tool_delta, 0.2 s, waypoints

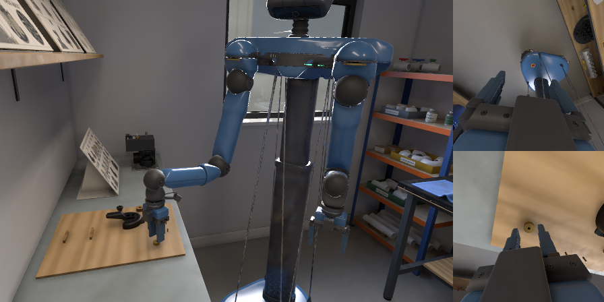R -234 634 947, 0 100 0, -74 0 67, 39. L 361 587 859, 0 100 0, -89 0 45, 94. Base. Camera 1541, 1 30 95, 100 -4 0

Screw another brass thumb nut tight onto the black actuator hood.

R500499499500500500500 L500499500500500500500 B500500500
